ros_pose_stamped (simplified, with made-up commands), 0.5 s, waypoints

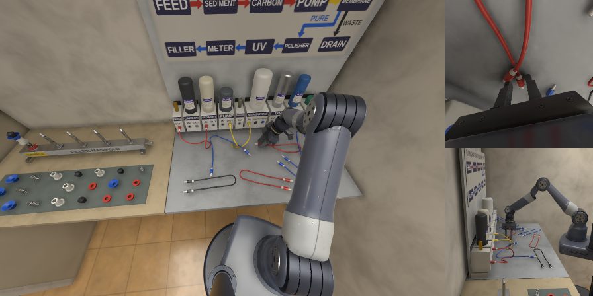R 561 184 15, -13 37 -92, -95 -32 0, 30. Base. Head 23 54. Camera 8 183 678, 54 23 -81, 39 -92 0
pose: {position: {x: 0.5612, y: 0.1837, z: 0.0150}, orientation: {x: -0.795, y: 0.573, z: 0.162, w: 0.114}}
gripper: {position: 0.0304}
base: {forward: 0.0000, left: 0.0000, turn_left: 0.000}
head: {pan: 0.403, tilt: 0.948}

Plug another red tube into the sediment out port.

pose: {position: {x: 0.5630, y: 0.1774, z: 0.0133}, orientation: {x: -0.796, y: 0.574, z: 0.157, w: 0.113}}
gripper: {position: 0.0004}
base: {forward: 0.0005, left: 0.0003, turn_left: -0.001}
head: {pan: 0.400, tilt: 0.946}
